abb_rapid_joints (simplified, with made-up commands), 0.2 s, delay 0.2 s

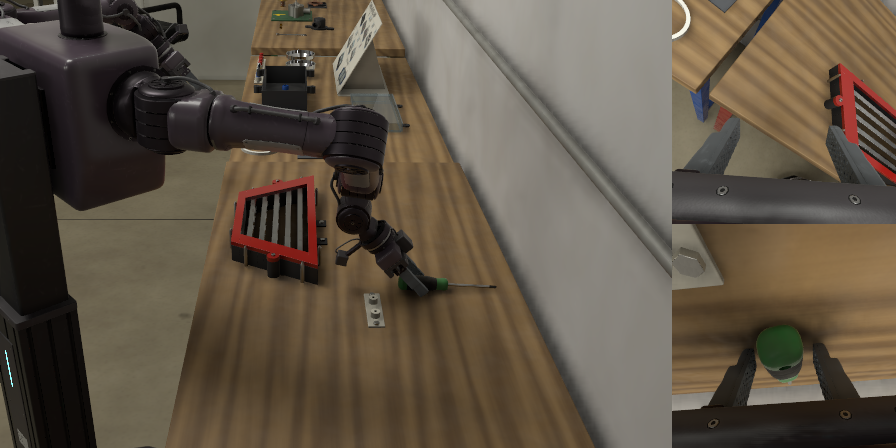R joints 89 55 -125 100 -49 -48 -9, 535 -381 18, 50 -44 -75, 66 76 0, 52. L joints 118 88 -116 100 -55 20 -80, 530 389 226, 49 -43 -76, -25 -90 35, 79. Torso joints 780. Base. Camera -546 -1275 845, 61 65 -45, 74 -68 2
T_ROB_R: MoveAbsJ [88.6,54.8,-124.5,99.7,-48.8,-47.9,-8.8], v10, fine, tool0;
T_ROB_R: g_MoveTo 52.1;
T_ROB_L: MoveAbsJ [118.1,88.3,-115.7,100.4,-55.3,19.6,-79.8], v10, fine, tool0;
T_ROB_L: g_MoveTo 79.5;
Set_torso [779.7];
Set_base [0.0,0.0,0.0];

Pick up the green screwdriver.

T_ROB_R: MoveAbsJ [88.7,55.2,-124.7,99.9,-48.0,-47.8,-9.3], v10, fine, tool0;
T_ROB_R: g_MoveTo 12.1;
Set_base [0.0,0.1,0.0];
